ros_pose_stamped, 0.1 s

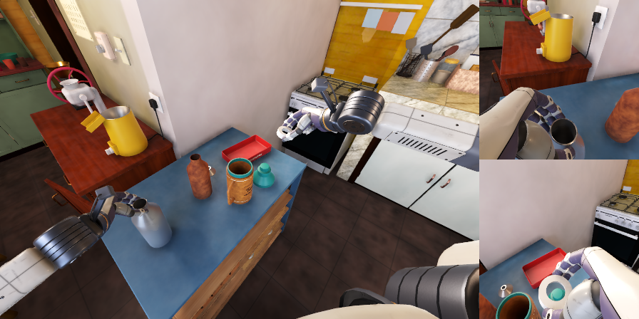R 534 -345 1132, 36 53 -77, 82 -57 0, 44, tips 15 16 124, 24 75 125, 6 76 125, -10 43 56, -22 42 51. L 545 140 974, 28 -58 -76, -90 -43 0, 38, tips 15 -18 124, 21 -71 125, 4 -71 125, -12 -68 122, -28 -71 109. Base. Head -21 43. Camera 128 -30 1471, 68 -26 -68, -36 -93 0
right_pose: {position: {x: 0.5341, y: -0.3453, z: 1.1321}, orientation: {x: -0.832, y: -0.438, z: -0.301, w: 0.159}}
right_gripper: {position: 0.0443}
right_thumb: {thumb_x: 0.0150, thumb_y: 0.0163, thumb_z: 0.1245}
right_index: {index_x: 0.0242, index_y: 0.0754, index_z: 0.1252}
right_middle: {middle_x: 0.0061, middle_y: 0.0759, middle_z: 0.1252}
right_ring: {ring_x: -0.0099, ring_y: 0.0426, ring_z: 0.0558}
right_little: {little_x: -0.0218, little_y: 0.0415, little_z: 0.0509}
left_pose: {position: {x: 0.5446, y: 0.1404, z: 0.9743}, orientation: {x: 0.795, y: -0.501, z: 0.290, w: 0.183}}
left_gripper: {position: 0.0375}
left_thumb: {thumb_x: 0.0150, thumb_y: -0.0185, thumb_z: 0.1243}
left_index: {index_x: 0.0211, index_y: -0.0708, index_z: 0.1252}
left_middle: {middle_x: 0.0040, middle_y: -0.0712, middle_z: 0.1250}
left_ring: {ring_x: -0.0122, ring_y: -0.0679, ring_z: 0.1221}
left_little: {little_x: -0.0275, little_y: -0.0707, little_z: 0.1094}
base: {forward: 0.0000, left: 0.0000, turn_left: 0.000}
head: {pan: -0.368, tilt: 0.747}

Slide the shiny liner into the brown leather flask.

right_pose: {position: {x: 0.5340, y: -0.3454, z: 1.1322}, orientation: {x: -0.832, y: -0.438, z: -0.301, w: 0.159}}
right_gripper: {position: 0.0293}
right_thumb: {thumb_x: 0.0166, thumb_y: 0.0434, thumb_z: 0.1185}
right_index: {index_x: 0.0225, index_y: 0.0618, index_z: 0.1224}
right_middle: {middle_x: 0.0066, middle_y: 0.0629, middle_z: 0.1212}
right_ring: {ring_x: -0.0101, ring_y: 0.0421, ring_z: 0.0563}
right_little: {little_x: -0.0211, little_y: 0.0407, little_z: 0.0515}
left_pose: {position: {x: 0.5445, y: 0.1403, z: 0.9757}, orientation: {x: 0.794, y: -0.503, z: 0.290, w: 0.183}}
left_gripper: {position: 0.0203}
left_thumb: {thumb_x: 0.0170, thumb_y: -0.0445, thumb_z: 0.1178}
left_index: {index_x: 0.0201, index_y: -0.0589, index_z: 0.1228}
left_middle: {middle_x: 0.0040, middle_y: -0.0661, middle_z: 0.1236}
left_ring: {ring_x: -0.0122, ring_y: -0.0647, ring_z: 0.1211}
left_little: {little_x: -0.0274, little_y: -0.0685, little_z: 0.1094}
head: {pan: -0.367, tilt: 0.747}
